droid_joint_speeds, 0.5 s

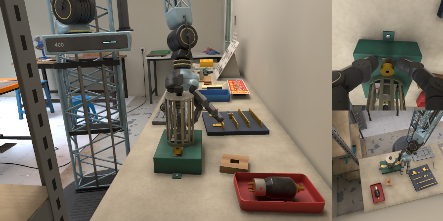R joints -59 49 -12 119 -57 9 32, 495 393 78, 30 -7 -95, 25 97 0, 27, tips 0 -27 176, 30 124 157, 0 24 178, -30 123 159. Torso joints 660. Base. Camera 1281 264 380, -95 9 -31, 11 99 -5

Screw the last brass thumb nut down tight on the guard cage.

[0.06, 0.00, -0.05, 0.02, -0.04, -0.07, -0.04, 0.82, 0.000, 0.000, 0.000, 0.000, 0.000, 0.000, 0.000, 0.000, 0.000, 0.000, 0.000, 0.000, 0.000, 0.000, 0.000, 0.002]
